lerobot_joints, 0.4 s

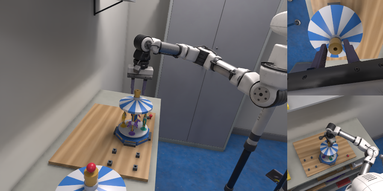R joints 57 97 -80 96 -82 99 -60, 759 -76 266, 0 0 -100, 99 17 0, 40. Torso joints 680. Base. Camera 681 696 611, 6 -91 -42, -99 -12 12
{"j1.pos": 56.8, "j2.pos": 96.8, "j3.pos": -80.3, "j4.pos": 95.9, "j5.pos": -82.1, "j6.pos": 98.7, "j7.pos": -59.6, "grip.pos": 36, "t1.pos": 680.1, "forward.pos": 0.0, "left.pos": 0.0, "turn_left.pos": 0.0}

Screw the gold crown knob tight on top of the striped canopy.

{"j1.pos": 56.8, "j2.pos": 97.4, "j3.pos": -80.7, "j4.pos": 95.7, "j5.pos": -81.7, "j6.pos": 98.3, "j7.pos": -112.4, "grip.pos": 36, "t1.pos": 678.9, "forward.pos": 0.0, "left.pos": 0.0, "turn_left.pos": 0.0}
